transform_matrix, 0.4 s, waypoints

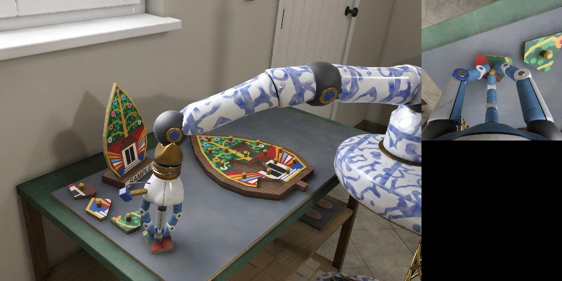R 394 592 41, 2 13 -99, 70 -71 -8, 10, tips 0 -12 148, 12 7 148, -11 6 148. Base. Camera -149 1094 653, 56 -69 -45, -75 -65 6
matrix: 0.716 0.698 0.018 0.394 0.691 -0.711 0.128 0.592 0.102 -0.079 -0.992 0.041; gripper: 0.010; thumb: 0.000 -0.012 0.148; index: 0.012 0.007 0.148; middle: -0.011 0.006 0.148
base: 0.000 0.000 0.000

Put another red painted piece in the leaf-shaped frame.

matrix: 0.716 0.698 0.018 0.394 0.691 -0.711 0.128 0.592 0.102 -0.079 -0.992 0.047; gripper: 0.000; thumb: 0.000 -0.005 0.143; index: 0.001 0.001 0.141; middle: 0.000 0.000 0.141
